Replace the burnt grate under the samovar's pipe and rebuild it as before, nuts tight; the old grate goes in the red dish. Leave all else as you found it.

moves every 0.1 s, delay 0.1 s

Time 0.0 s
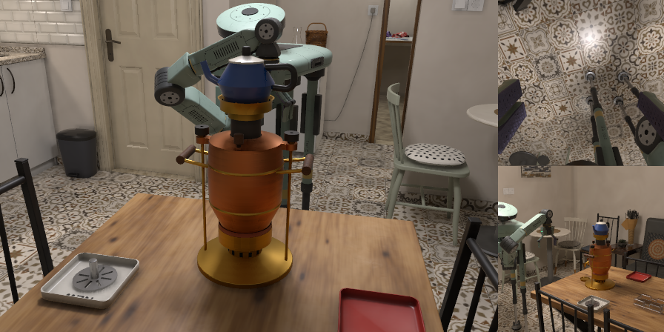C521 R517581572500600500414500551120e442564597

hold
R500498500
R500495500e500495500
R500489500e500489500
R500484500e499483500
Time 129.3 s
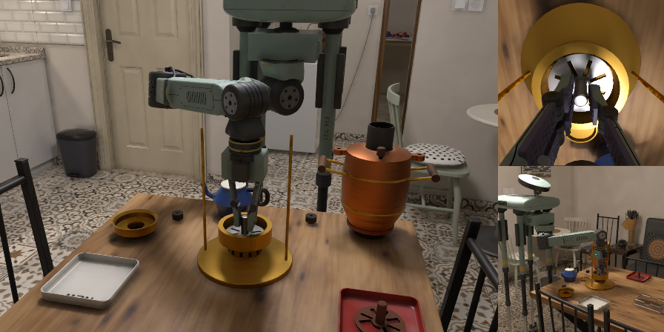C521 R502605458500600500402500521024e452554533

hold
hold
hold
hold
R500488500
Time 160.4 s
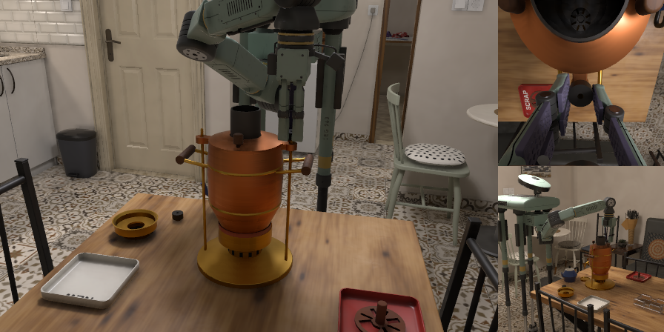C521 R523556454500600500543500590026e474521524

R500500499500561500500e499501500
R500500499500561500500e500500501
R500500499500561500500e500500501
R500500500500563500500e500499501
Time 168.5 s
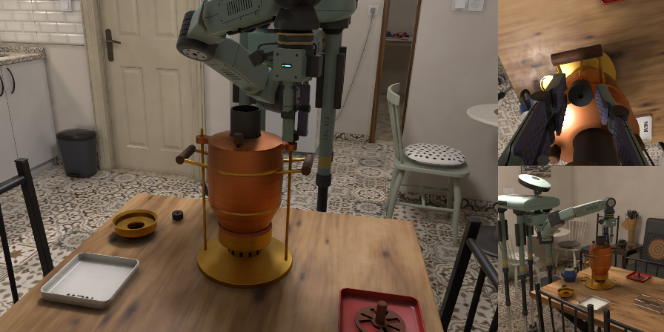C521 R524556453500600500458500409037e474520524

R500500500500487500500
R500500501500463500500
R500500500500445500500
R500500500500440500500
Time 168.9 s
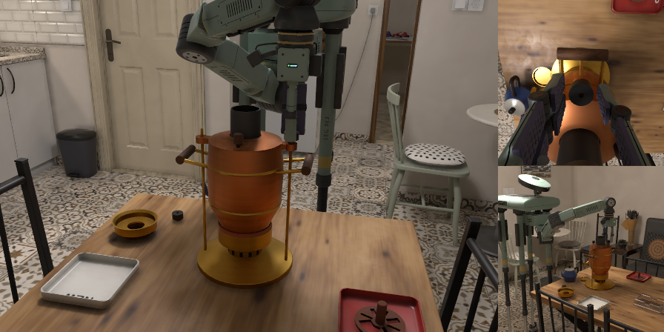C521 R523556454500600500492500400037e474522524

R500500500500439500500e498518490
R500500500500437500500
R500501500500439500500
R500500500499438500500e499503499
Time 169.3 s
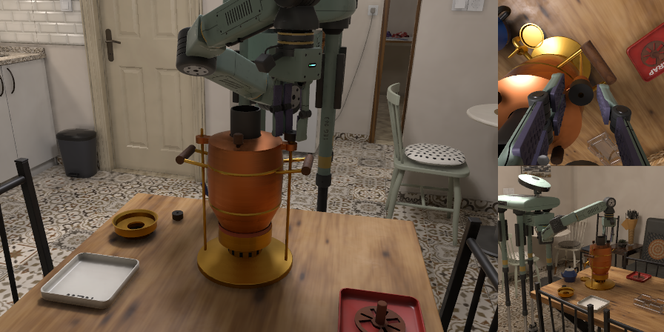C521 R523556453500600500580500440037e473530519

R500500500500438500500
R500500500500439500500e500501499
R500501500500439500500e500498501
R500500500500439500500
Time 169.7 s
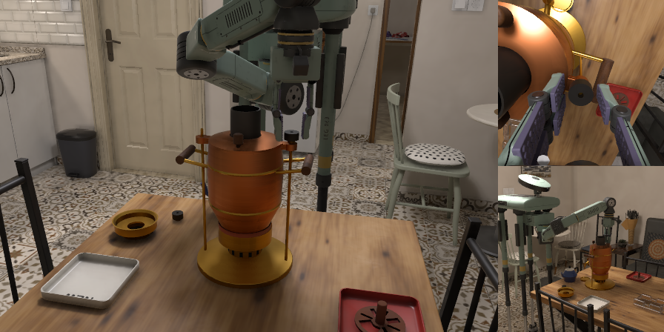C521 R523556453500600500597500524037e473530519

R500499500500438500500e501497501
R500500500500438500500
R500500501499438500500e499499501
R500501500500437500500e500500500
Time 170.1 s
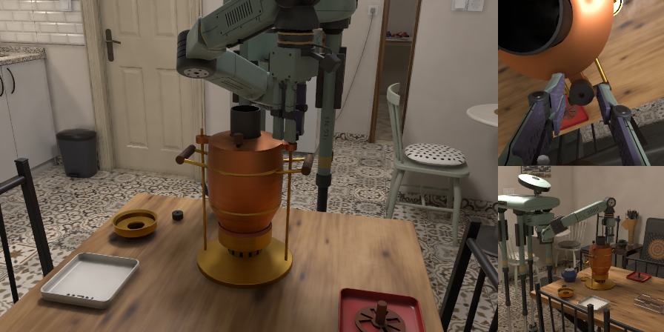C521 R523556454500600500552500586037e473530519

R500500499500438500500e500499501
R500500500500438500500e500498501
R500500500500439500500
R500500500500439500500e500499500
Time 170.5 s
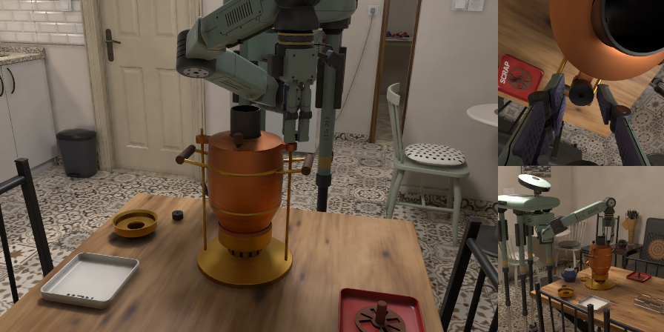C521 R523556453500600500454500589037e473531519

R500500500500439500500e500498501
R500499501500439500500
R500500500500439500500e500500500
R500501499500438500500
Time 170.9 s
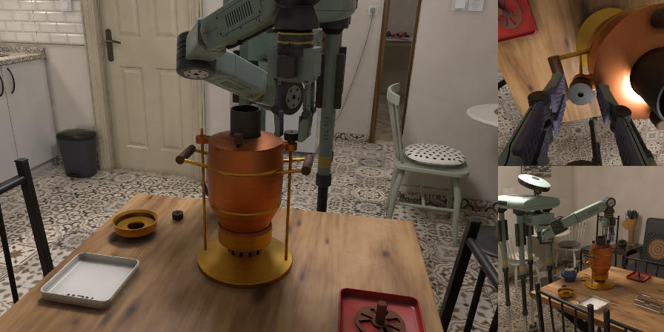C521 R524556453500600500402500520037e473531519

R500499500500452500500
R500500500500476500500
hold
hold
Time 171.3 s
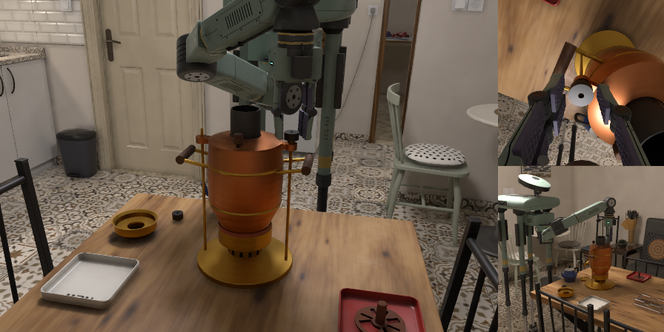C521 R523556453500600500403500477037e473532518

hold
R500500500500500500481
hold
hold
hold
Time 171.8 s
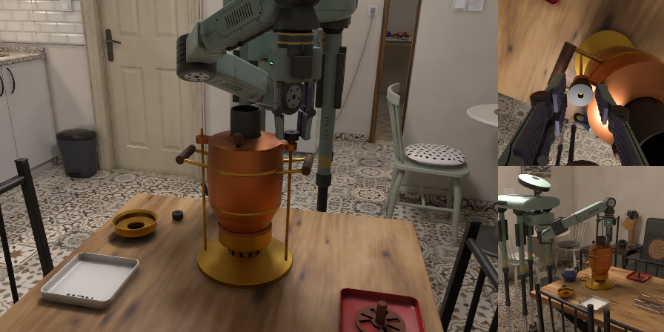C521 R523556453500600500403500477027e473532518

hold
hold
hold
hold
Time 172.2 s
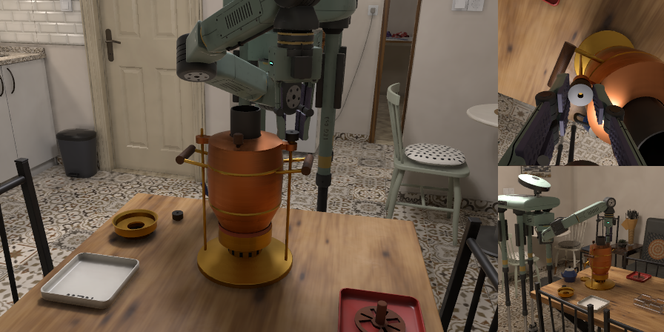C521 R523556453500600500403500477026e473532518

R500500500500513500500
R500500500500537500500
R501500500500554500500e501485508
R501500500500561500500
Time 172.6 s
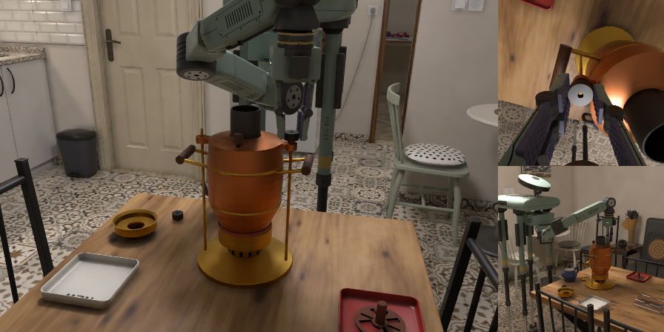C521 R523556453500600500401500511026e473529520

R501500500500562500500
R500500500500561500500
R500500500500562500500
R501500500500562500500
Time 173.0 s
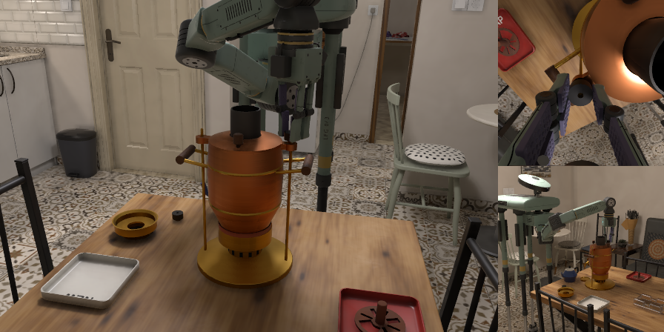C521 R523556454500600500446500584026e473523523

R501500500500562500500e502494503
R501500499500561500500e500503498
R500500499500562500500e500502498
R500500499500562500500e500502499
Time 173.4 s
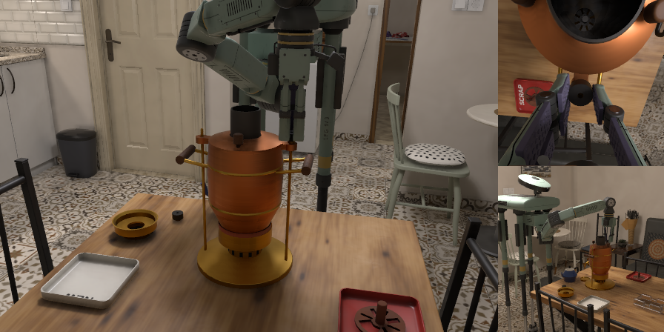C521 R523556454500600500532500595026e474521524

R500500499500563500500e501499500
R500500499500561500500e500501499
R500500499500562500500e500499500
R500500499500562500500e500501499
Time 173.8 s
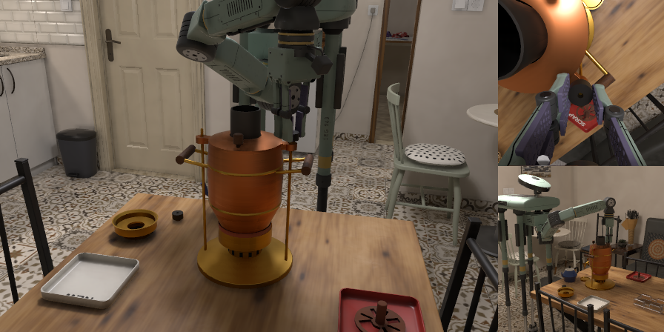C521 R524556454500600500594500534026e474521524

R500500499500562500500e500499501
R500500500500562500500e500501500
R500500500500562500500e500499501
R500500500500561500500e499503499
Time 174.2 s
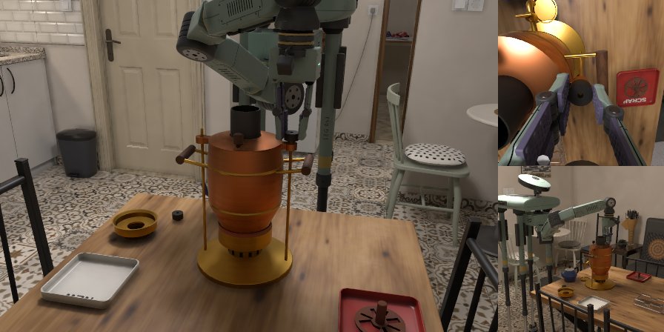C521 R524556453500600500585500448026e474521524

R500500500500562500500e500499501
R500500500500563500500e499502500
R500500500500562500500
R500499500500561500500e502491505
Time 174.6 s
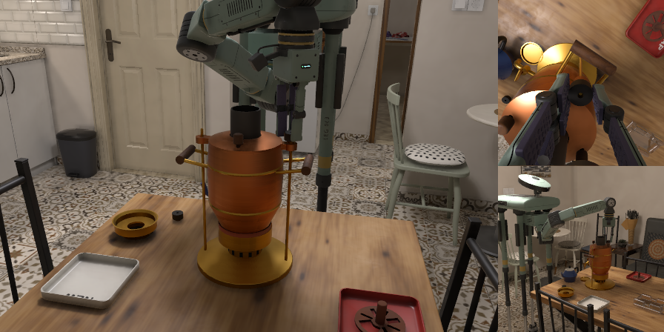C521 R524556453500600500512500401026e474521524

R500499500500548500511
R500499500500526500500
hold
hold
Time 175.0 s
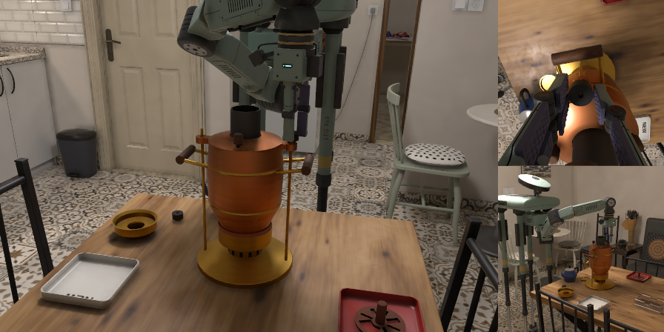C521 R524556453500600500458500409036e475518526

hold
hold
R500500501500486500500
R500500500500463500500
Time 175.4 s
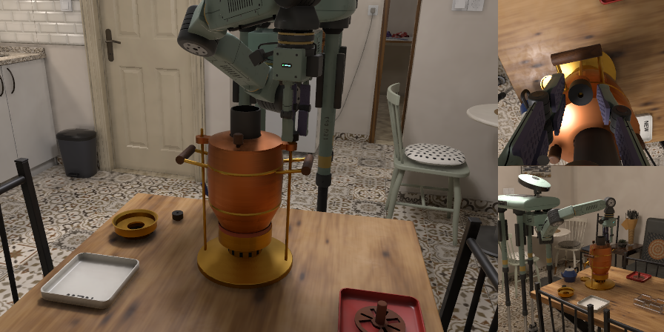C521 R524556453500600500465500407037e475518526

R500501500500446500500
R500501500500440500500
R500500500500438500500
R500500500500439500500
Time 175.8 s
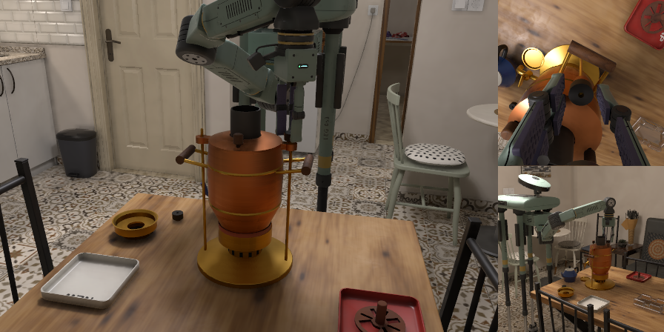C521 R523556454500600500534500406037e473523523

R500500500500438500500
R500501500500439500500e499517491
R500500500500439500500
R500500500500438500500e500503499
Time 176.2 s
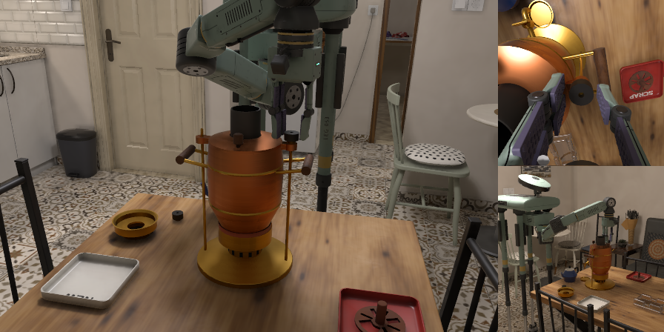C521 R523556453500600500598500479037e473531519

R500500500500439500500
R500499500499438500500e499496503
R501501500500440500500
R500500500500439500500e500500500
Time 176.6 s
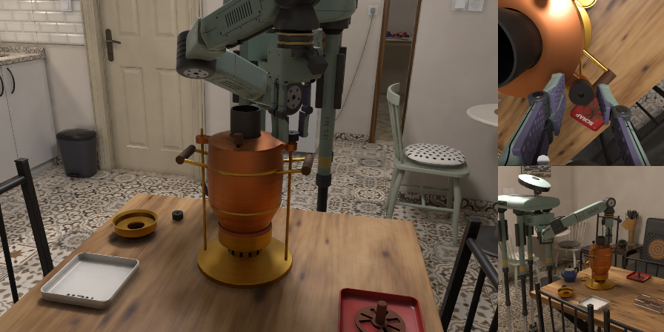C521 R523556453500600500578500562037e473530519

R500500500500438500500e500499501
R500499500500439500500
R500500501500439500500e500497501
R500501500500439500500
